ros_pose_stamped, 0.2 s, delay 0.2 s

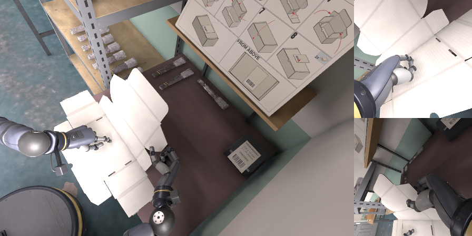R 722 -168 906, 7 100 -4, 94 -8 -33, 15, tips 15 26 124, 15 68 126, 6 44 74, -10 40 66, -21 39 60. L 545 6 787, 4 -2 -100, -100 -2 -4, 0, tips 33 -79 94, 29 -110 121, 5 -40 64, -10 -38 59, -22 -38 55. Base. Camera 582 -327 1528, 37 30 -88, 79 -61 13
right_pose: {position: {x: 0.7219, y: -0.1685, z: 0.9063}, orientation: {x: -0.605, y: -0.395, z: -0.419, w: 0.550}}
right_gripper: {position: 0.0154}
right_thumb: {thumb_x: 0.0149, thumb_y: 0.0258, thumb_z: 0.1242}
right_index: {index_x: 0.0152, index_y: 0.0684, index_z: 0.1256}
right_middle: {middle_x: 0.0064, middle_y: 0.0439, middle_z: 0.0742}
right_ring: {ring_x: -0.0097, ring_y: 0.0398, ring_z: 0.0659}
right_little: {little_x: -0.0211, little_y: 0.0388, little_z: 0.0595}
left_pose: {position: {x: 0.5452, y: 0.0058, z: 0.7875}, orientation: {x: -0.714, y: 0.700, z: -0.021, w: 0.010}}
left_gripper: {position: 0.0000}
left_thumb: {thumb_x: 0.0329, thumb_y: -0.0785, thumb_z: 0.0941}
left_index: {index_x: 0.0289, index_y: -0.1096, index_z: 0.1213}
left_middle: {middle_x: 0.0054, middle_y: -0.0403, middle_z: 0.0642}
left_ring: {ring_x: -0.0098, ring_y: -0.0375, ring_z: 0.0587}
left_little: {little_x: -0.0218, little_y: -0.0379, little_z: 0.0546}
base: {forward: 0.0000, left: 0.0000, turn_left: 0.000}

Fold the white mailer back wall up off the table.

right_pose: {position: {x: 0.6892, y: -0.1956, z: 0.9036}, orientation: {x: -0.598, y: -0.443, z: -0.403, w: 0.533}}
right_gripper: {position: 0.0152}
right_thumb: {thumb_x: 0.0156, thumb_y: 0.0259, thumb_z: 0.1242}
right_index: {index_x: 0.0154, index_y: 0.0682, index_z: 0.1247}
right_middle: {middle_x: 0.0063, middle_y: 0.0441, middle_z: 0.0739}
right_ring: {ring_x: -0.0097, ring_y: 0.0403, ring_z: 0.0657}
right_little: {little_x: -0.0213, little_y: 0.0393, little_z: 0.0591}
left_pose: {position: {x: 0.5366, y: 0.0059, z: 0.8042}, orientation: {x: -0.708, y: 0.706, z: -0.012, w: 0.013}}
left_index: {index_x: 0.0273, index_y: -0.0926, index_z: 0.1261}
left_middle: {middle_x: 0.0054, middle_y: -0.0404, middle_z: 0.0641}
left_ring: {ring_x: -0.0098, ring_y: -0.0379, ring_z: 0.0591}
left_little: {little_x: -0.0215, little_y: -0.0380, little_z: 0.0547}
